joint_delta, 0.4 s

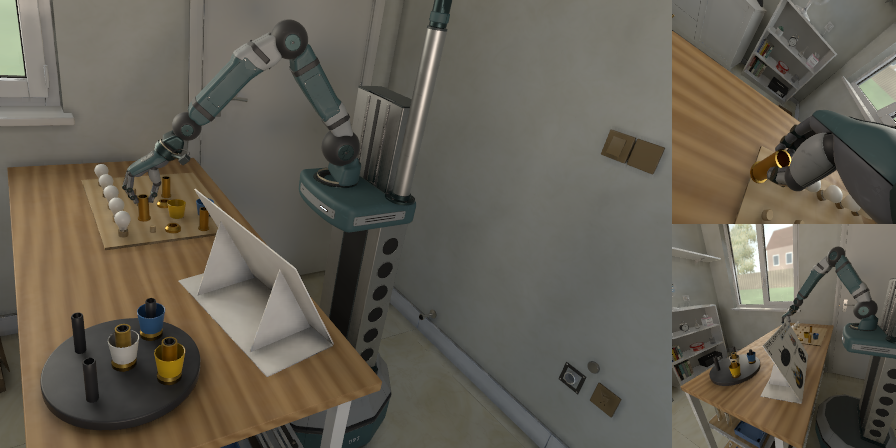R joints 14 27 113 3 -1, 602 -122 165, 0 -1 -100, 97 -24 0, 22, tips 15 29 124, 21 66 126, 4 66 125. Torso joints 614. Base. Camera 869 1206 796, -51 -74 -44, -85 50 14

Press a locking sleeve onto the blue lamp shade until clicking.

R368485488527504485t502515496i499489497m500497499 B500500500
